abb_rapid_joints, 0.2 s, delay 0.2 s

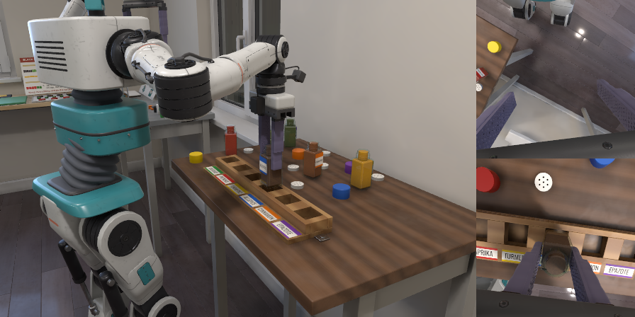R joints 105 119 -98 133 -92 99 36, 217 -469 104, 1 0 -100, -36 -93 0, 42. L joints 130 38 -85 109 -49 106 -84, 315 140 358, 0 0 -100, -30 95 0, 128. Torso joints 389. Base. Camera -469 -1007 412, 69 65 -33, 68 -73 -2
T_ROB_R: MoveAbsJ [105.2,118.8,-97.9,132.7,-91.7,98.7,35.6], vmax, fine, tool0;
T_ROB_R: g_MoveTo 42.2;
T_ROB_L: MoveAbsJ [130.4,38.0,-84.7,108.9,-48.6,106.0,-83.9], vmax, fine, tool0;
T_ROB_L: g_MoveTo 128.0;
Set_torso [389.1];
Set_base [0.0,0.0,0.0];

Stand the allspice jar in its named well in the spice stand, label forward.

T_ROB_R: MoveAbsJ [105.2,119.0,-98.1,132.7,-92.0,98.6,35.5], vmax, fine, tool0;
T_ROB_R: g_MoveTo 34.3;
Set_base [0.1,0.0,0.0];
